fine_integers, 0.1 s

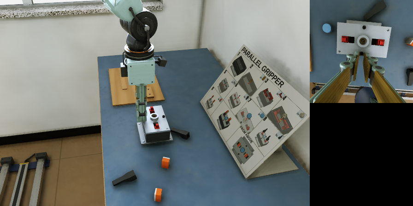R 734 223 98, 1 0 -100, -5 -100 0, 13. Camera 628 -513 710, 16 78 -60, 98 -20 1
73391,22343,9808,-31369,860,-92,1270

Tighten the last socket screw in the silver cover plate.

73527,22007,9808,-31156,-4340,-59,1273
